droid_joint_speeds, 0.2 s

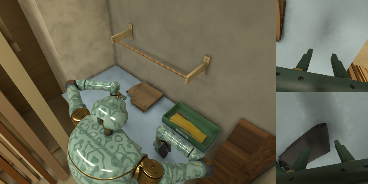R joints 71 40 -88 127 100 -110 45, 346 -139 62, 3 -1 -100, -97 24 -3, 65. L joints 96 71 -92 128 122 -107 2, 371 301 171, 0 1 -100, -100 0 0, 49. Torso joints 351. Base. Camera -163 -378 1158, 54 46 -70, 63 -78 -2

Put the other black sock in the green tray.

[-0.20, -0.06, -0.09, -0.09, -0.39, 0.07, -0.02, 0.41, 0.00, 0.00, 0.00, 0.00, 0.00, 0.00, 0.00, 0.55, 0.000, 0.000, 0.000, 0.00]
